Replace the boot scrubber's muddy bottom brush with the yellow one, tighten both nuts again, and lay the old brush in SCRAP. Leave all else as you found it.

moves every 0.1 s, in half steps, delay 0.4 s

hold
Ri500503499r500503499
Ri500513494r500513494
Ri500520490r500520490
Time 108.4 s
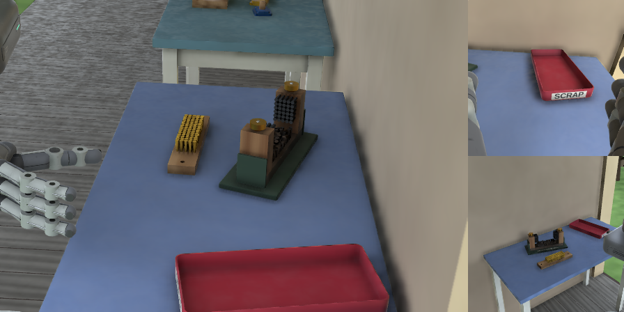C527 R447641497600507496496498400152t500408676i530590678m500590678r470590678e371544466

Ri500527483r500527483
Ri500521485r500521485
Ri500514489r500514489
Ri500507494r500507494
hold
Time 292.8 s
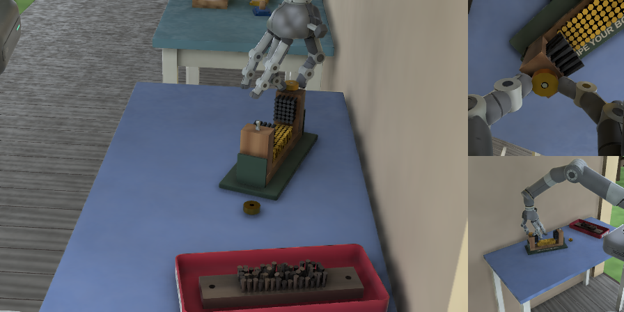C527 R538644622500600500411500455026t500472676i530603674m500522677r470594676e455527599

R500500500500412500500t500496500i500501500m500505500r500502499
R501500498500394500500t500496500i500510493m500506500r500516492
R500500500500390500500t500499500i500515490r500520489
R501498502502392499500i500511492r500516490
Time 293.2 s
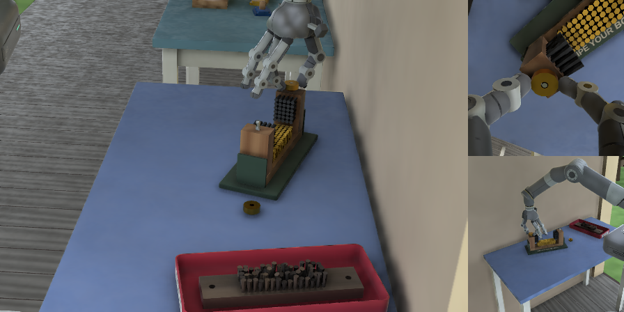C527 R538644622500600500412500453030t500470676i530603673m500524678r470594676e455526599

R502500499502392499500i500507495r500514490
R501500498500392500500i500509492r500510493
R500500500500394500500i500509492r500507494e514504467
R501500502500396500500i500509492r500504496
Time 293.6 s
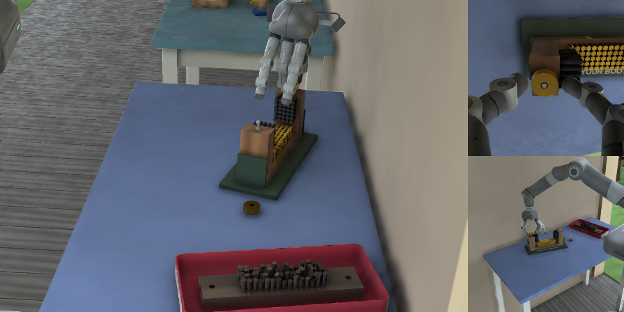C527 R538644621500600500468500405040t500467676i530610669m500530678r470607670e458526593

R502500499500396500500i500509492
R501500502500396500500i500505496r500503498
R501498502500396500500i500504496
R500498500500396500500i500501499
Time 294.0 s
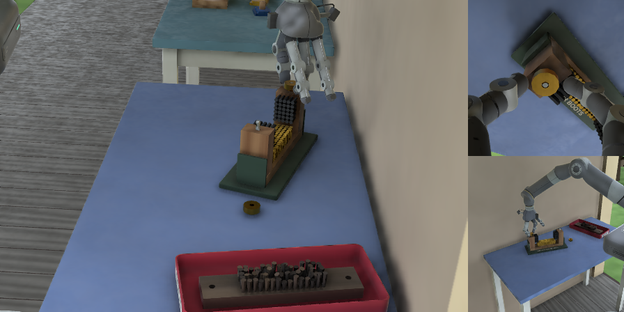C527 R539644622500600500548500412040t500467676i530618663m500531678r470622660e460526586

R500500500500398500500
R498502501500398500500
R499500502501396502500e511512472
R500500500500396500500
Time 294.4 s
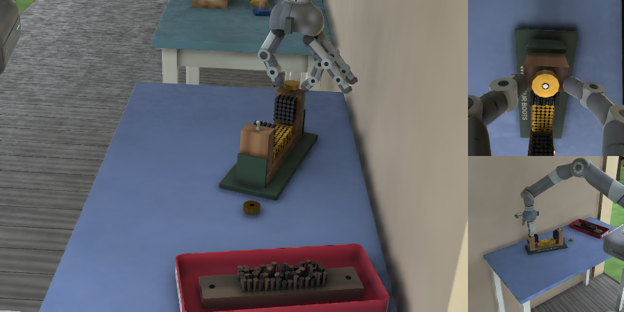C527 R539644622500600500597500475040t500467676i530624658m500531678r470625656e463527581

R499500498500398500500
R498500501500400500500
R499500502500400500500
R500500500498400501500e510516475
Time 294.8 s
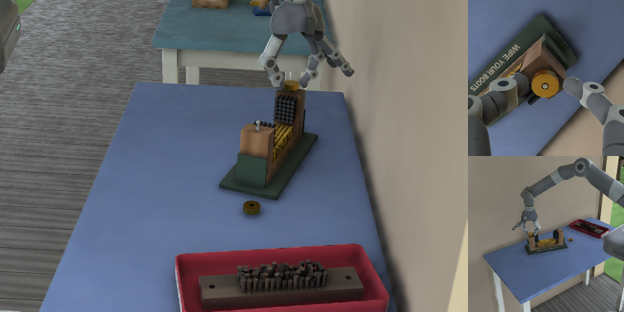C527 R539644622500600500585500552040t500467676i530625657m500531678r470625657e465529575

R499498498500400500500
R499500498500402500500
R498500501500402500500
R498500501500400500500
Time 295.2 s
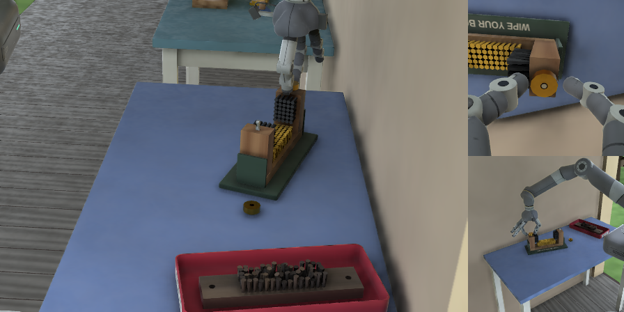C527 R538644622500600500524500597040t500467676i530625657m500531678r470625657e466530571

R499500498500400500500
R498500499500402500500e511522472
R498500501500404500500e518542452
R499500498500414500500e517542456
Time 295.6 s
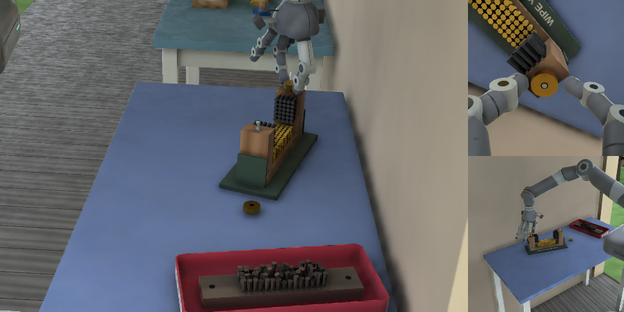C527 R538644622500600500450500586040t500467676i530625657m500531678r470625657e468533566

R501500498500450500500
hold
hold
hold
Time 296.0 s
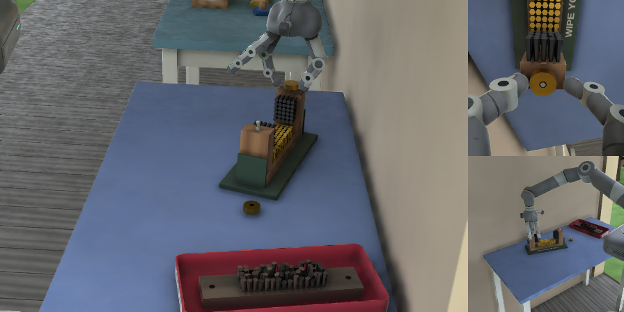C527 R538644622500600500404500528040t500467676i530625657m500531678r470625657e470538560

R500500500500500500500
R500500500t500501500m500499500
Rt500505500m500491500
R501500498m500495500
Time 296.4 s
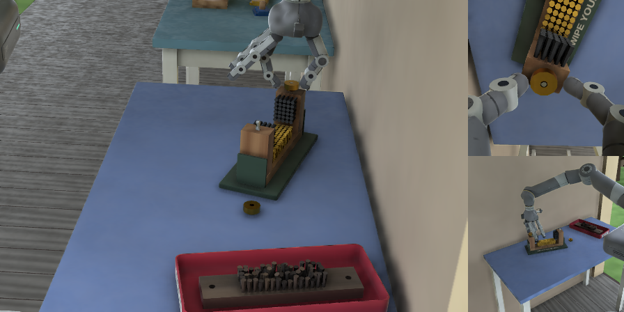C527 R538644622500600500400500505040t500467676i530625657m500531678r470625657e471541557

Rt500505500m500495500
Rt500505500m500495500
Rt500501500m500498500
R499500498t500506498i500497502m500491497r500497503
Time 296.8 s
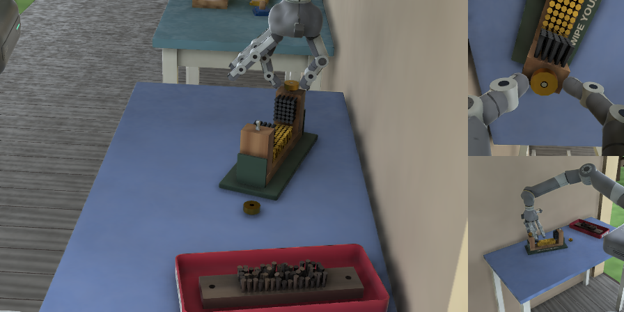C527 R538644622500600500400500505037t500468676i530625657m500529678r470625657e471541557

R499500498500508500500t500510496i500493506m500485494r500493506
R500500500500522500500t500513495i500493506m500481492r500493506
R500500500500550500500i500492506m500482493r500492506e493484514
R498500501500582500500t500514496i500492506m500480493r500492506e485462539
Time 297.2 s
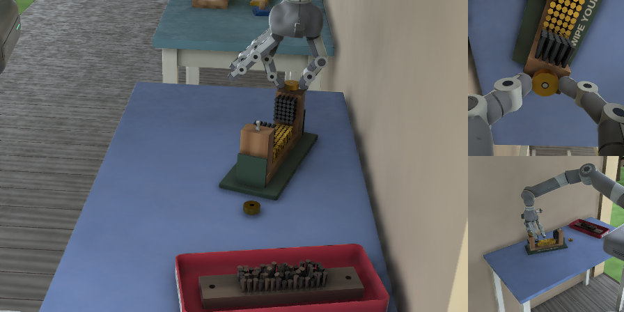C527 R538644622500600500400500505028t500472676i530624657m500524678r470625657e472541557

R500498500500598500500i500492506m500479492r500492506e483460544
R500498500500600500500i500492505r500492505
R502498499500600500500t500514495i500492505r500492505
R502498499500598500500i500493504r500492505
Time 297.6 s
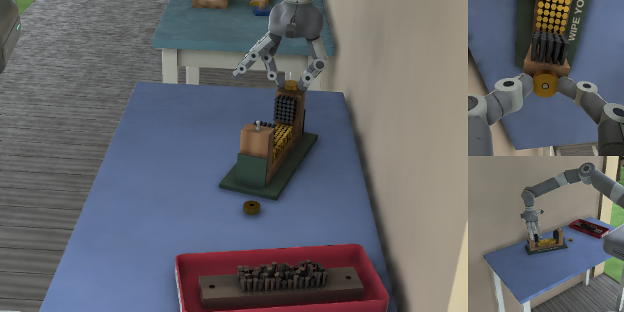C527 R538644622500600500406500534025t500474675i530615665m500522677r470616664e471539559

R502498499500598500500i500492504r500492504
R502498499500598500500
R502498499500600500500i500494503r500496502
R502498499500600500500i500495502r500495502e495492514
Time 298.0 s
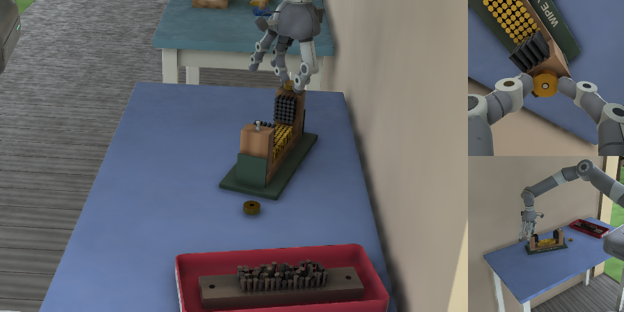C527 R538644622500600500456500590025t500474675i530606671m500522677r470606671e468533566

R502498499500600500500
R502498499500600500500
R501498498500602500500
R501498498500604500500
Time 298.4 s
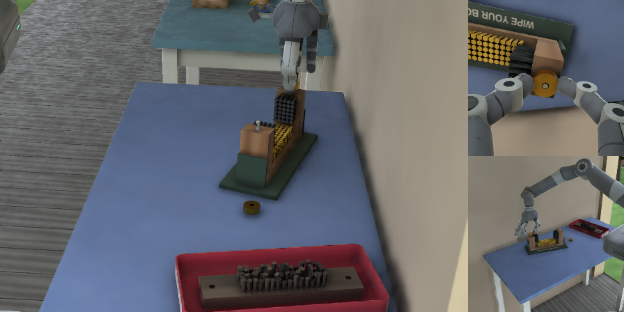C527 R539644622500600500530500595025t500474675i530598675m500522677r470599674e467531570

R501498498500604500500e494494516
R501498498500604500500
R501498498500604500500
R501498496500604500500
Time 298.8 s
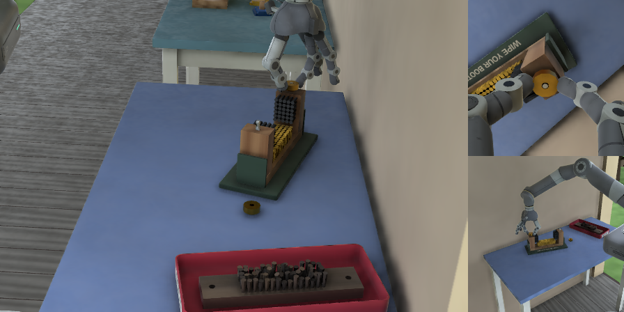C527 R539644622500600500589500546025t500474675i530595676m500522677r470595676e465529574

R501498496500604500500
R499498496500604500500
R499498496498604501500e491494521
R499498498500604500500
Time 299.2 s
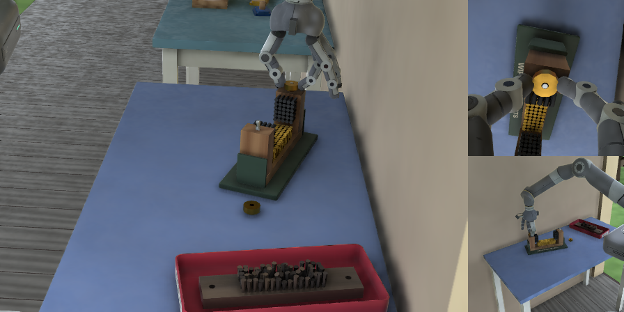C527 R539644622500600500595500468025t500474675i530595676m500522677r470595676e464528578

R498498499500604500500
R498498499500604500500
R498498499500604500500
R498498499500604500500
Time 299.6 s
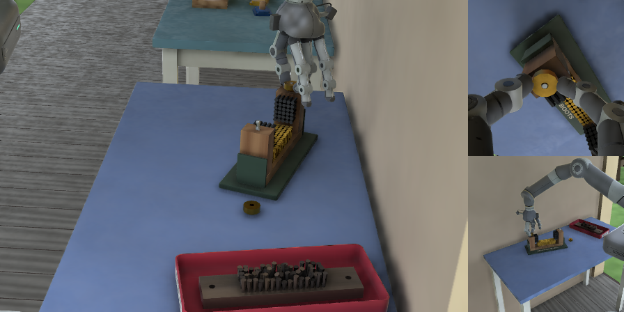C527 R539644621500600500543500410025t500473675i530595676m500522677r470595676e461526584

R498498499500604500500
R498498499500604500500e490502525
R498498501500590500500
R500498500500550500500
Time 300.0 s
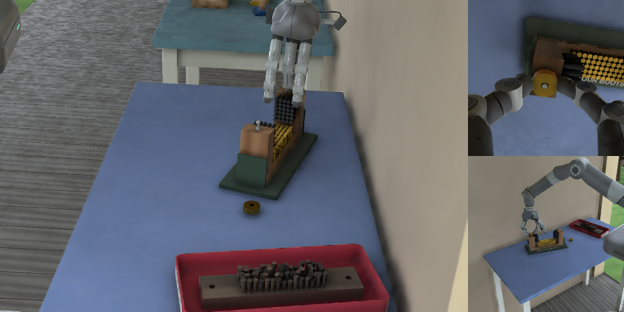C527 R539644621500600500465500406025t500473675i530595676m500522677r470595676e459525590

hold
R499498498500502500500
hold
hold
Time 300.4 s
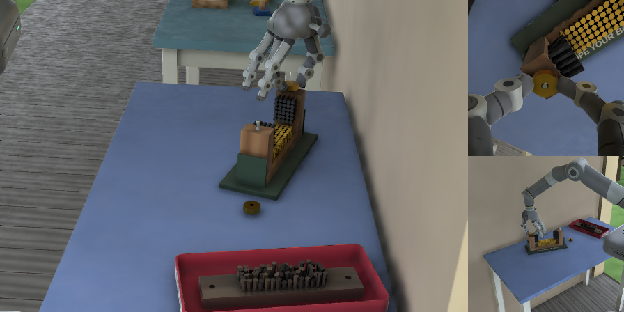C527 R538644621500600500412500452025t500473675i530595676m500522677r470595676e456526595

Rt500510497m500487496
Rt500502499m500497499
Rt500499500m500501500
R500498500500492500500t500498500m500502500
R500500500500454500500t500497500m500503500
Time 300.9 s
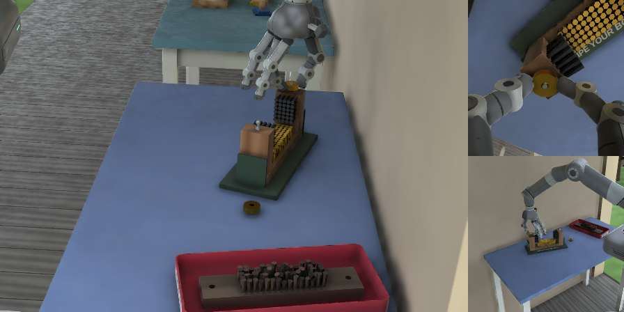C527 R538644621500600500411500454026t500473676i530595676m500522678r470595676e456526596

R499500498500412500500t500495500i500504498m500506500r500504498
R499500498500394500500t500496500i500515492m500506500r500515492
R500500500500392500500t500498500i500517491r500520488
R501500502500392500500i500516490r500519488
R502500499500394500500i500514490r500515489e514502465
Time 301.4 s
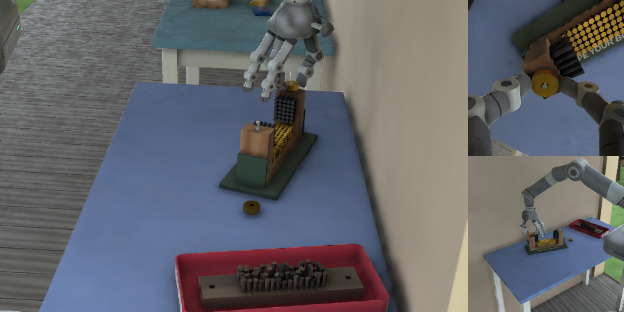C527 R538644621500600500425500434032t500470676i530595676m500525678r470595676e457526595

R502500499500394500500i500512491
R502498499500392500500i500509493r500506495
R500498500500394500500
R500500500500396500500
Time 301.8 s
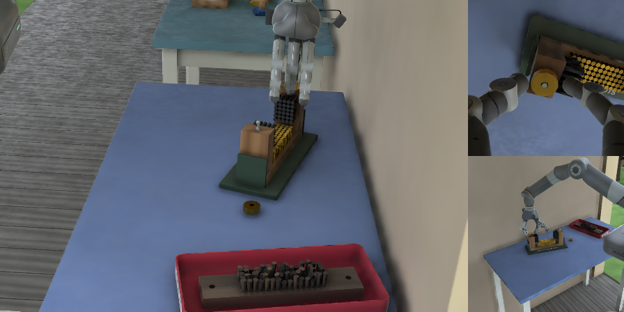C527 R539644621500600500499500400040t500467676i530613666m500530678r470616664e459526589

R500500500501398502500r500501499
R501500502501398502500
R501500502500398500500e511508472
R500500500500398500500
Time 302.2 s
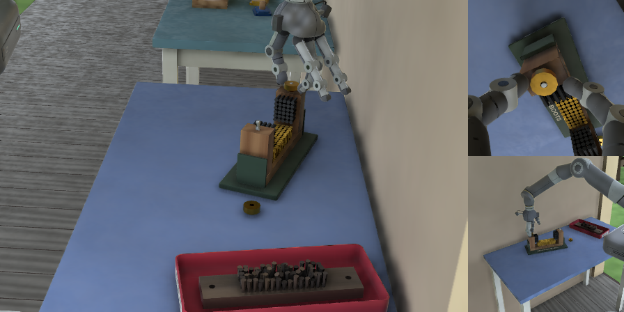C527 R539644621500600500573499431040t500467676i530624658m500530678r470624658e462526583

R500498500500398500500
R501498502500398500500
R499500502500398500500
R500500500500398500500
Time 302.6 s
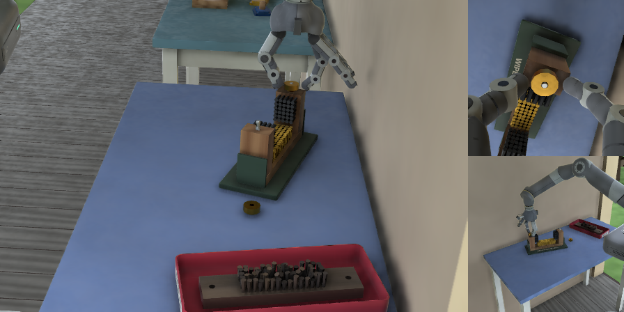C527 R539644622500600500600500503040t500467676i530624657m500530678r470624657e464528577

R498500499500398500500
R498500499500398500500e511516472
R498500501500400500500
R500500500500402500500
